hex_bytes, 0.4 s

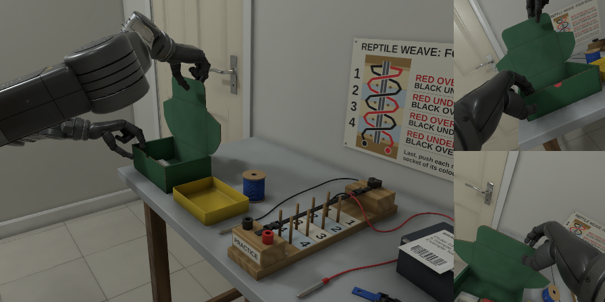R -91 175 1013, 15 89 42, 76 -38 53, 26, tips 15 26 124, 24 68 125, 6 68 125, -10 40 66, -21 39 60. L -266 371 1034, 63 77 2, -68 57 -46, 26, tips 15 -26 124, 23 -68 125, 7 -68 126, -10 -40 66, -22 -39 60. Base. Camera 440, 0 34 94, 100 1 0

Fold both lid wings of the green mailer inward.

7FB80182B800800800B997FF80E8008007F3800800800800800800800800800800807805838800800800BD38017F4800800813800800813800800800800800800800800800800
